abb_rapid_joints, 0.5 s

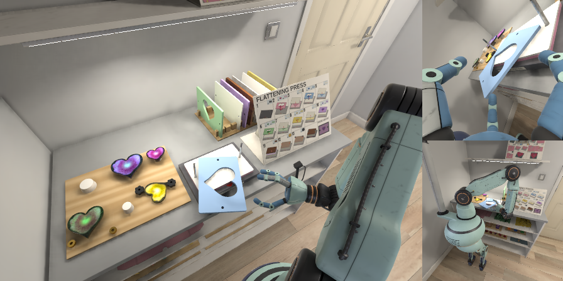R joints 65 56 125 68 89 -15, 295 -148 951, 68 73 -8, 7 -17 -98, 117, tips 0 -57 147, 73 44 138, -49 28 146. Torso joints 308. Base. Head -27 46. Camera 42 173 1561, 62 -31 -72, -45 -89 0
MoveAbsJ [65.1,56.3,124.7,68.1,88.7,-14.8], vmax, fine, tool0;
g_MoveTo 117.1;
Set_thumb [0.0,-57.5,146.9];
Set_index [73.1,44.5,138.3];
Set_middle [-49.1,28.3,146.5];
Set_torso [307.6];
Set_base [0.0,0.0,0.0];
Set_head [-26.9,46.2];

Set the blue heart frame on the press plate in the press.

MoveAbsJ [62.9,31.6,131.2,52.5,81.8,-24.2], vmax, fine, tool0;
g_MoveTo 99.2;
Set_thumb [0.0,-56.9,146.6];
Set_index [50.3,29.1,146.1];
Set_middle [-49.5,28.4,146.5];
Set_base [-0.2,0.0,0.0];
Set_head [-26.9,46.3];
